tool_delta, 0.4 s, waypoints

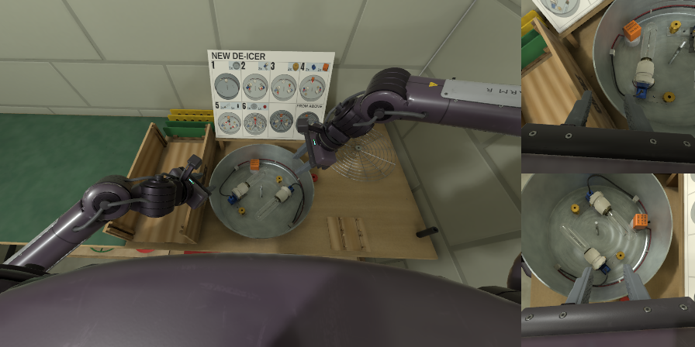R 113 484 324, -42 91 5, -7 -8 99, 43. L -170 530 285, 20 78 59, 74 27 -61, 46. Base. Camera 686, 0 86 51, 100 0 0

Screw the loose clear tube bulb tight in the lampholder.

R433470434479515542500 L565556534505497512500 B500499500
